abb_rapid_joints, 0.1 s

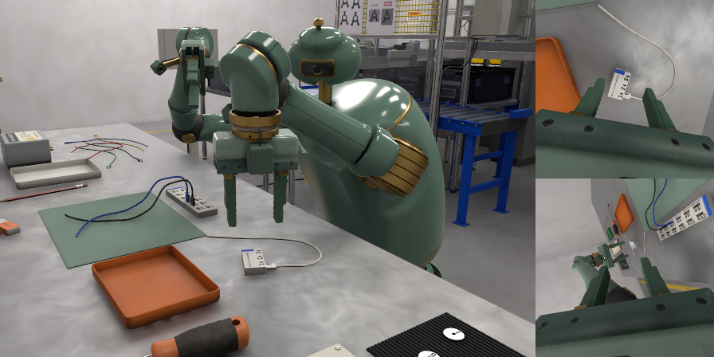R joints 115 15 -37 104 -123 94 -106, 553 53 209, 24 87 -43, -11 -42 -90, 47. L joints 148 -19 91 89 15 128 -37, 552 416 71, -1 -5 -100, -99 16 0, 57. Torso joints 49. Camera 775 1032 322, -35 -89 -29, -93 37 0
T_ROB_R: MoveAbsJ [114.6,15.0,-37.1,104.4,-122.9,93.8,-105.6], vmax, fine, tool0;
T_ROB_R: g_MoveTo 47.0;
T_ROB_L: MoveAbsJ [148.5,-19.1,91.3,88.9,14.9,128.2,-36.8], vmax, fine, tool0;
T_ROB_L: g_MoveTo 57.0;
Set_torso [48.9];

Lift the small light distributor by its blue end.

T_ROB_R: MoveAbsJ [114.6,15.0,-37.1,104.4,-122.9,93.9,-105.6], vmax, fine, tool0;
T_ROB_L: MoveAbsJ [147.8,-19.4,92.4,90.0,17.2,125.9,-40.0], vmax, fine, tool0;
